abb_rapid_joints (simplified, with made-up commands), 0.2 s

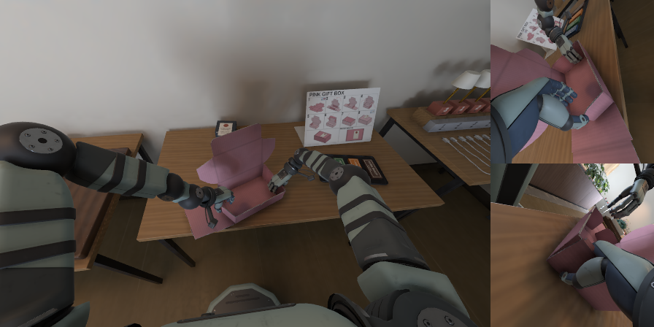R joints 81 20 32 37 -6 -73 -125, 540 -206 820, -3 7 -100, -38 92 8, 12, tips 13 27 104, 17 52 105, 3 52 105, -10 53 102. L joints 119 16 32 118 7 18 -53, 440 32 920, -1 0 -100, -65 76 1, 38, tips 13 -14 104, 18 -65 105, 3 -65 105, -10 -65 102. Torso joints 789. Base. Camera 132 -9 1519, 64 -7 -76, -11 -99 0
T_ROB_R: MoveAbsJ [81.3,20.0,32.5,36.8,-5.6,-72.8,-124.8], v10, fine, tool0;
T_ROB_R: g_MoveTo 12.3;
T_ROB_R: Set_thumb [13.0,27.3,104.1];
T_ROB_R: Set_index [17.4,51.9,105.4];
T_ROB_R: Set_middle [3.4,52.5,104.9];
T_ROB_R: Set_ring [-10.3,53.3,102.2];
T_ROB_L: MoveAbsJ [118.5,15.8,32.4,118.2,6.8,18.4,-53.0], v10, fine, tool0;
T_ROB_L: g_MoveTo 37.9;
T_ROB_L: Set_thumb [12.7,-14.2,104.3];
T_ROB_L: Set_index [17.6,-64.7,105.3];
T_ROB_L: Set_middle [3.1,-64.6,105.3];
T_ROB_L: Set_ring [-10.2,-65.1,102.4];
Set_torso [789.2];
Set_base [0.0,0.0,0.0];

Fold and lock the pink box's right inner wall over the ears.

T_ROB_R: MoveAbsJ [80.7,19.9,32.7,36.1,-5.6,-73.0,-124.9], v20, fine, tool0;
T_ROB_R: g_MoveTo 10.5;
T_ROB_R: Set_thumb [13.0,28.9,103.8];
T_ROB_R: Set_index [17.4,51.0,105.3];
T_ROB_R: Set_middle [3.5,52.8,104.7];
T_ROB_R: Set_ring [-10.3,53.0,102.1];
T_ROB_L: MoveAbsJ [118.2,16.0,31.6,116.8,5.1,16.6,-57.2], v30, fine, tool0;
T_ROB_L: g_MoveTo 38.2;
T_ROB_L: Set_thumb [12.9,-13.5,104.3];
T_ROB_L: Set_index [17.6,-64.8,105.3];
T_ROB_L: Set_middle [3.2,-64.7,105.3];
T_ROB_L: Set_ring [-10.2,-65.2,102.4];
Set_base [0.0,0.1,0.0];
